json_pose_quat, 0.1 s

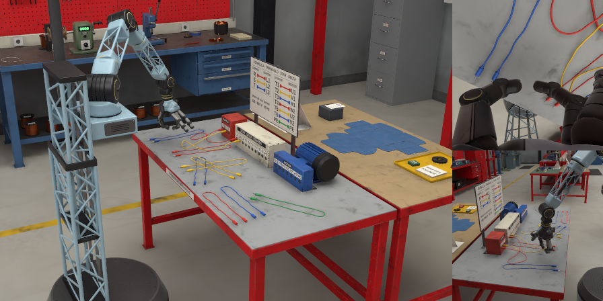R 585 468 88, 5 -8 -100, 55 -83 9, 20, tips 0 -23 158, 30 124 157, 0 21 160, -30 125 156. Camera -655 -2411 1222, 45 81 -38, 87 -49 0
{"arm": {"position": [0.585, 0.468, 0.088], "rotation": [0.045, 0.957, 0.285, 0.011], "gripper": 0.020, "thumb": [0.000, -0.023, 0.158], "index": [0.030, 0.124, 0.157], "middle": [0.000, 0.021, 0.160], "ring": [-0.030, 0.125, 0.156]}}

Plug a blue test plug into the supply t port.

{"arm": {"position": [0.554, 0.500, 0.084], "rotation": [0.028, 0.991, 0.127, 0.004], "ring": [-0.030, 0.126, 0.156]}}
